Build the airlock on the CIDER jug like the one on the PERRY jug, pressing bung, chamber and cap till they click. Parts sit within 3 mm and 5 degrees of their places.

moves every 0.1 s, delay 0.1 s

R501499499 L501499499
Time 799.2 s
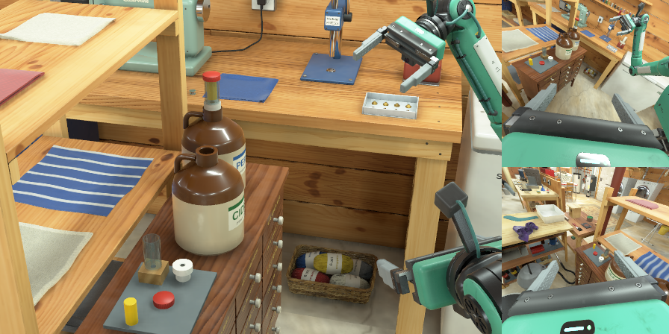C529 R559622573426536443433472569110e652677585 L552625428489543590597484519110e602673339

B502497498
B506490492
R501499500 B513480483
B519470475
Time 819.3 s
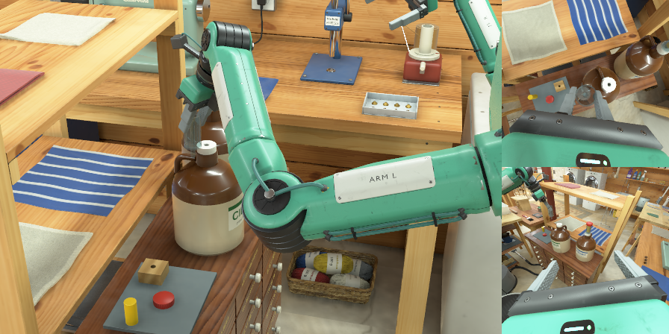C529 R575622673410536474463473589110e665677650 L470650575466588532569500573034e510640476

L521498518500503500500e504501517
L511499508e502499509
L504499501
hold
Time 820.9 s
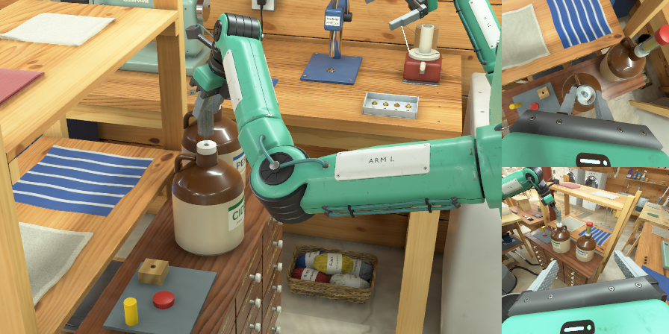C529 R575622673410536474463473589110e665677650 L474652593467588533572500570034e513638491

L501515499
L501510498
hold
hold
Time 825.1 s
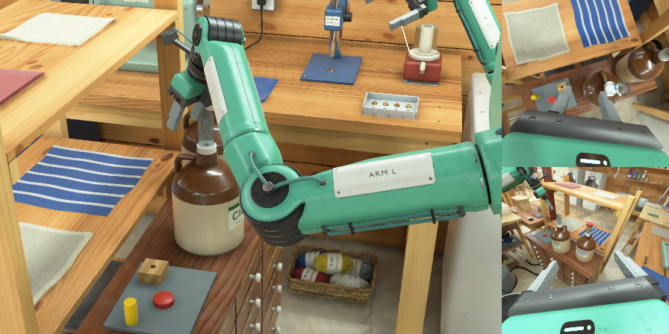C529 R575622672410536474463472589110e665677650 L463648570465589530564500576053e509637472

L480523453500491500500
L482530455500492500497
L484537459500493500500
L485540462500493500500
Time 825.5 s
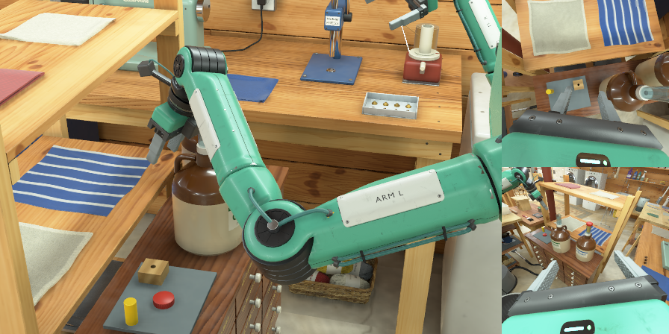C529 R575622673410536474463473589110e665677650 L455657551461589526555499584050e510644457

L486543466500494501500
L487545468500494501500
L489546470500494500500
L490547472500495500500
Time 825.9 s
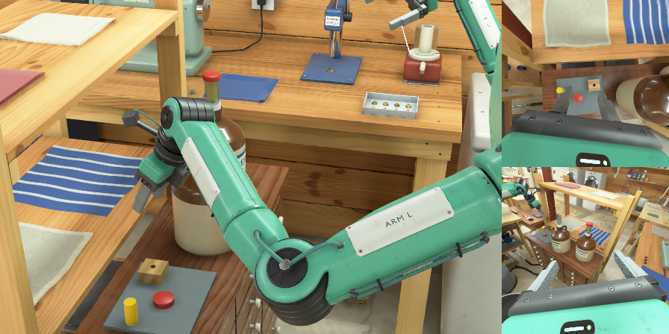C529 R575622673410536474463473589110e665677650 L448675536459588522547500588050e514652446

L490548473500495500500
L490549474500495500497
L491547475500494501500
L492544478500494501500
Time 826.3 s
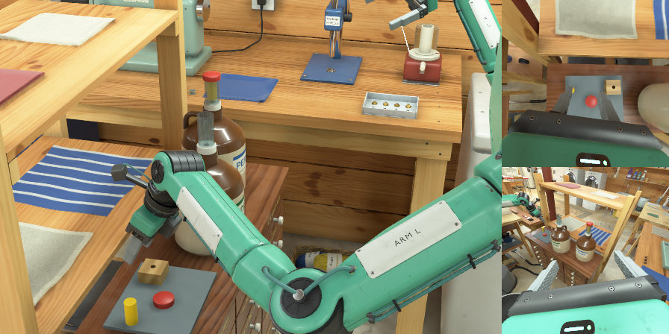C529 R575622673410536474463473589110e665677650 L443696526458589519540499592047e520659440

L494535482500496500500
L496524487500497500500
L498511492
L500503496
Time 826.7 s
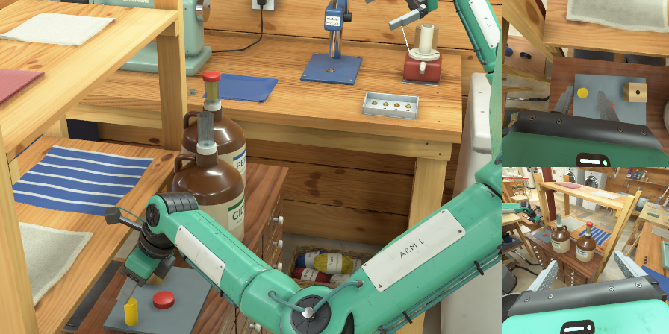C529 R575622673410536474463473589110e665677650 L440711518456589516533499594047e523664437

hold
hold
L500504500500500500492
L499508501500500500489
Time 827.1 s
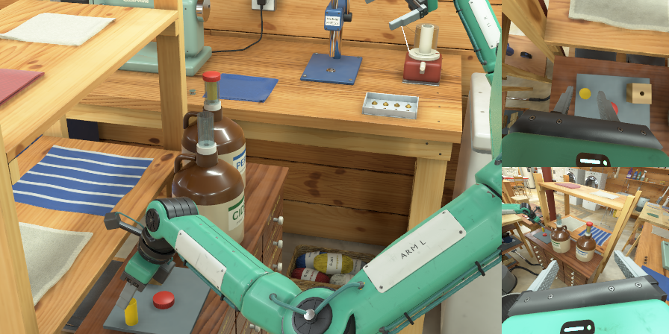C529 R575622673410536474463473589110e665677650 L440712518456588516533500594047e524664437

L499509501
L500506500
L501503499
hold
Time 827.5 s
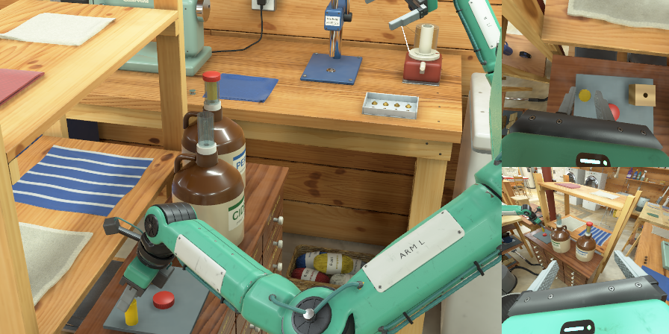C529 R575622673410536474463473589110e665677650 L439715518456588516533500594036e524665439

L501499499500500500484
hold
L501499500500500500496
hold
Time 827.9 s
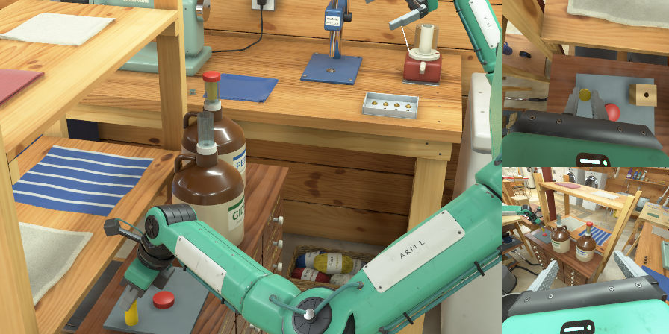C529 R575622673410536474463473589110e665677650 L439716518456588516533500594023e524665439

hold
hold
L502489501500501500500
L504476505500502500500
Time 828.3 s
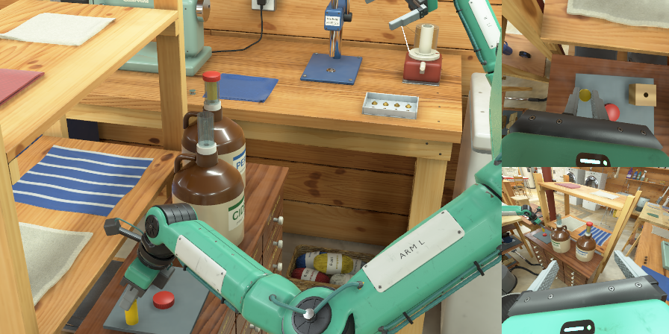C529 R575622673410536474463473589110e665677650 L439716518456589515533500594023e524666439

L505462509500504500500
L507453511500505500500e492488502
L508448512500505500500
L509447513500505500500
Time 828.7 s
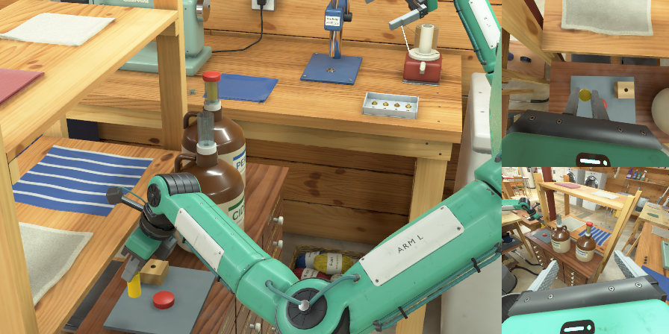C529 R575622673410536474463473589110e665677650 L442699523457588518538500592023e521661438

L508447513500505500500
L508447514501505500500
L510448516501505500500
L512448518500506500500
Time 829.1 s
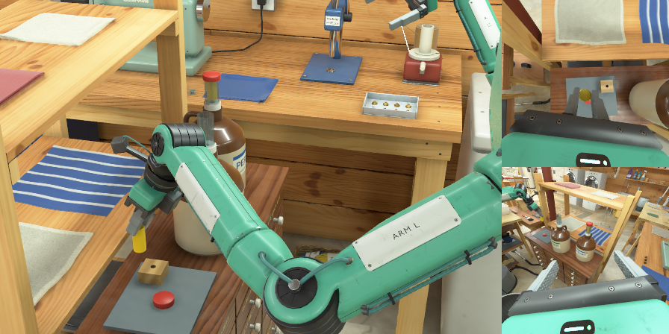C529 R575622673410536474463473589110e665677650 L445678529458588521545500589023e517654440

L513451521500506500500
L515453524500506500500
L517456528500506499500
L519458530500506499500
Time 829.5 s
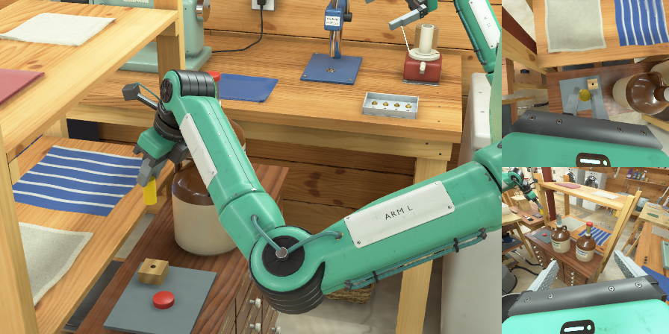C529 R575622673410536474463473589110e665677650 L451657538460588525553500585023e512645446

L521463534500507500500
L523467538500507500500
L524473541500507500500
L526478542501506500500e497488537
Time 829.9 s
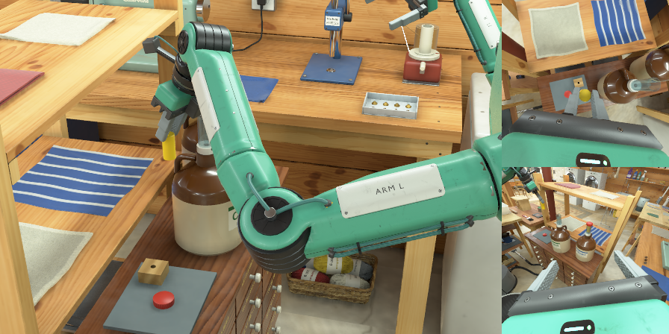C529 R575622673410536474463473589110e665677650 L460643554463589528561500579023e508637458

L527484544501506500500e500493538
L527489545501506500500e502494539
L527494544500506500500
L526497541500505501500
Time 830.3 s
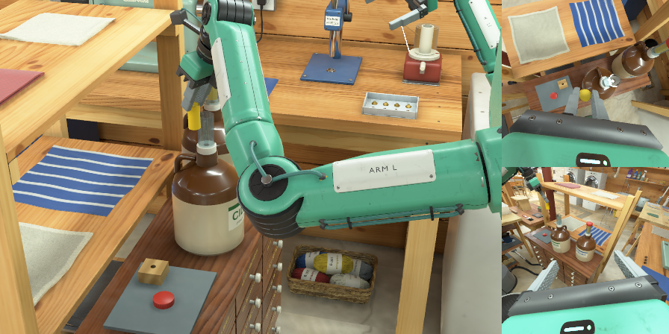C529 R575622673410536474463473589110e665677650 L471637573466589532568500574023e507633473

L521498532500504501500
L515499522501503500500
L507499510
hold
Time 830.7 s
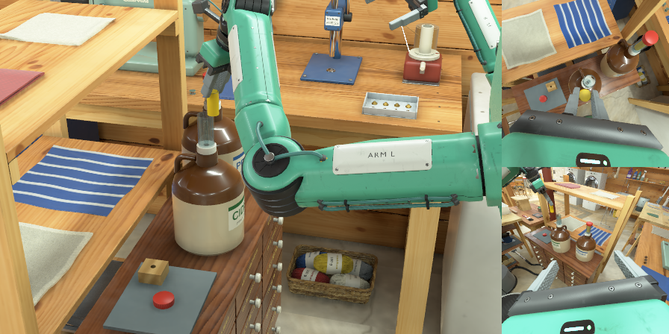C529 R575622673410536474463473589110e665677650 L479637586467588533571500570023e509631485

hold
hold
L498499503
L495499509
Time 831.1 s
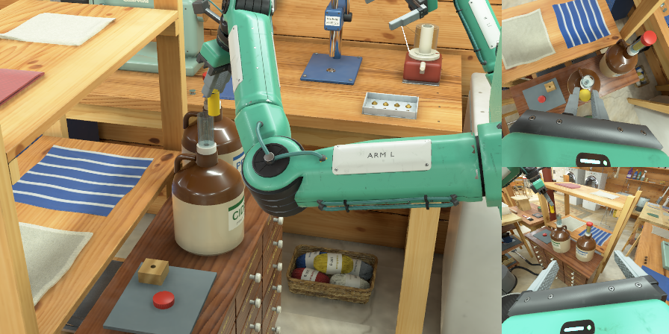C529 R575622673410536474463473589110e665677650 L479637586467588534571500570023e509631485

L492500514
L491501515
L492502511
L496503507500500501500
